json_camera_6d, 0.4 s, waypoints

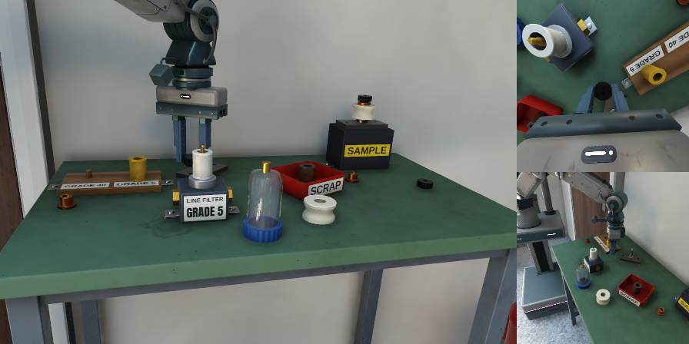R -116 -28 702, -4 95 31, -96 -13 26, 32. Camera 266, 5 -95 -32
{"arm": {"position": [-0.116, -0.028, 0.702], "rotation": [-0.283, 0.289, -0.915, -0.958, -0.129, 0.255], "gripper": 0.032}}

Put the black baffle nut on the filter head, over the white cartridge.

{"arm": {"position": [-0.109, -0.089, 0.671], "rotation": [0.533, 0.288, -0.796, -0.845, 0.129, -0.519], "gripper": 0.000}}
